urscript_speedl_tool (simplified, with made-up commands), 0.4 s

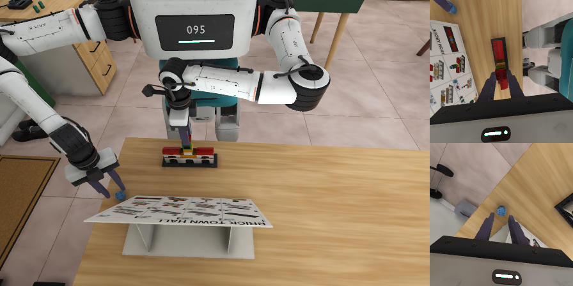R -339 674 259, 8 99 -13, 85 0 53, 41. L -94 575 413, 0 100 0, 1 0 100, 31. Base. Camera 741, 1 83 56, 100 -1 0

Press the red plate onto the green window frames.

right: speedl(in_tool([0.000, 0.000, 0.000, 0.00, 0.00, 0.00]), a=5)
right: rq_move(174)
left: speedl(in_tool([0.000, 0.000, 0.017, 0.00, 0.00, 0.00]), a=5)
left: rq_move(255)
set_base([0.000, 0.000, 0.000])
